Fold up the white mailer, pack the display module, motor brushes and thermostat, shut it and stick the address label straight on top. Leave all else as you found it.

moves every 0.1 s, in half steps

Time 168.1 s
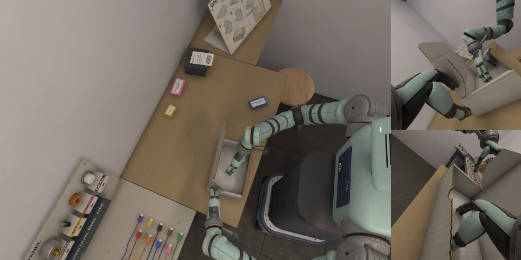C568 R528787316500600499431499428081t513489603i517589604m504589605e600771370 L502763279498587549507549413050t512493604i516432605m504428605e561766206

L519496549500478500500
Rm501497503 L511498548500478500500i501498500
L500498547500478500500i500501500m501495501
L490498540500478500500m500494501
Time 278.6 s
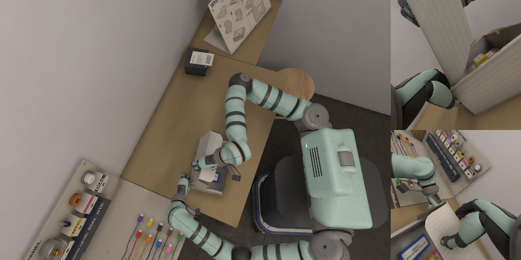C568 R495742303493600500400493499050t513508604i517570605m504571605e531712377 L473781299508591541499541409003t512469604i518453606m503453605e526766223

R522520495500500493500
R519518495500500496500 Lt501499500
R519518495499500497500
R518518497499500497500
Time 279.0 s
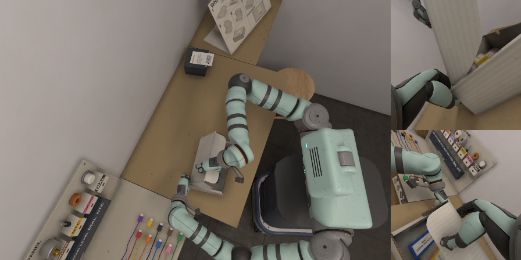C568 R498746302496600500400496500051t513507604i517572605m504571605e531712377 L473781299508591541499541409003t513469604i518453606m503453605e526766223

R511512497t500501500
R505504499
Ri501495501
Lt500501500
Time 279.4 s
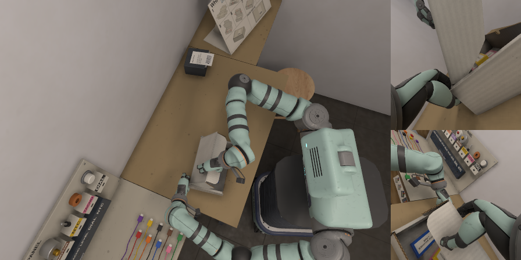C568 R499748302496600500400496499053t513507604i518573605m504571605e531712377 L473781299508591541499541409002t513468604i518453606m503453605e526766223

Ri501495501m500499500
Rt500502500i500498500
Rt500506500i500497500m500498500 L504496500
Rt500508500i500496500
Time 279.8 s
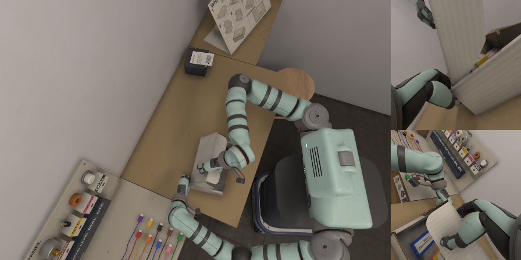C568 R499748302496600500400496499051t513508604i518572605m504570605e531712377 L473781300508591541499541409003t513469604i518453606m503453605e526766222

Rt500508500m500498500
Ri500495500 L503496499t500499500
hold
Rt500502500i500497500
